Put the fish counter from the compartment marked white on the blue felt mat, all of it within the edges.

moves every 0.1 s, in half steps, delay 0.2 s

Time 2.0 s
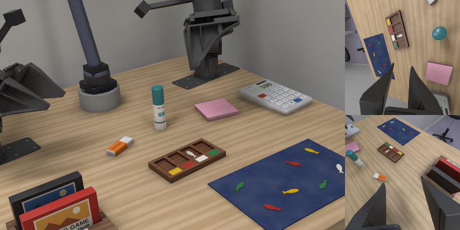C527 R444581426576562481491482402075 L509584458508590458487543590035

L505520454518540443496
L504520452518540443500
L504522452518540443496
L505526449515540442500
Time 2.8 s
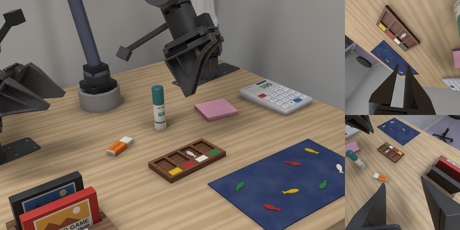C527 R444581426576562481491482402075 L507592444535587464536524590018

L490532445506534455500
L488532450503526468500
L488530455
L490534465500510487500
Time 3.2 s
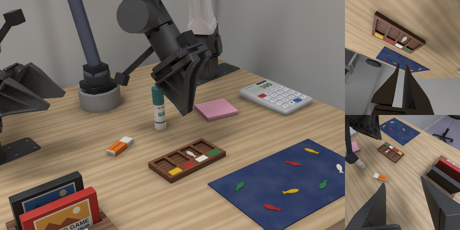C527 R444581426576562481491482402075 L505598438546581463554508584014

L498542481505506491500
L500538491506502493500
L500528496
L501520497
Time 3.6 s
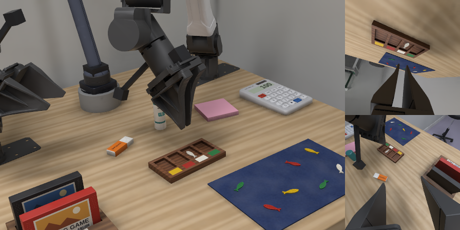C527 R444581426576562481491482402075 L504604435549579463558502581014

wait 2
L496520486499508498500
L490532469495518504500
L493544466495522504500
L504558474498522505500
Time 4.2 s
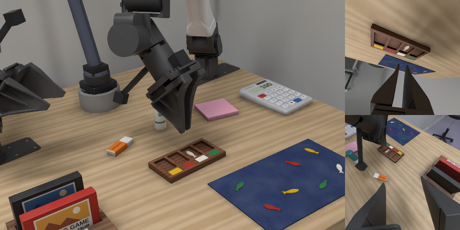C527 R444581426576562481491482402075 L504605435549579463558502581014

L511562486503520503500
L520560495
L520554506507510501500
L519548518511506499500
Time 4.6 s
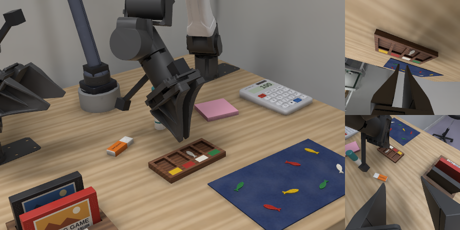C527 R444581426576562481491482402075 L503609432545579458564505577014

L514540522511502499500
hold
hold
hold
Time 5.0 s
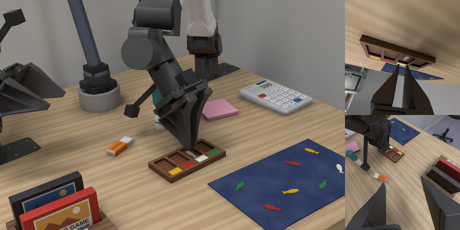C527 R444581426576562481491482402075 L506614433544580459566503575014

hold
L498524510508502503500
L496528511509502505500
L497534512511502504500
L500538515512502501500
L503544516513500499500
